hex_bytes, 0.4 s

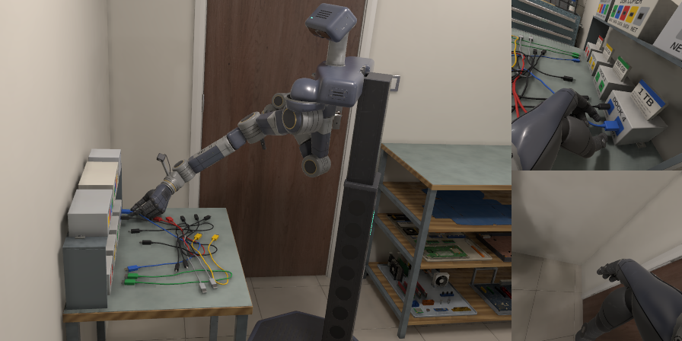R 34 701 2129, 0 100 0, -95 0 30, 96, tips 15 -12 123, 21 106 124, 4 106 125, -13 107 122, -28 104 102. L -358 800 1614, -82 54 -21, -25 0 97, 11, tips 15 -28 124, 15 -66 126, 7 -43 72, -10 -40 64, -22 -39 56. Base. Camera 834, 3 36 93, 100 -8 0

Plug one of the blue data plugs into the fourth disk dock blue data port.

80080080080080080000080080080080080080080080080080080080080080080082F8028297DA8037FAF997FE7AD80B8028698027F47F980880080A81080980182C800800800
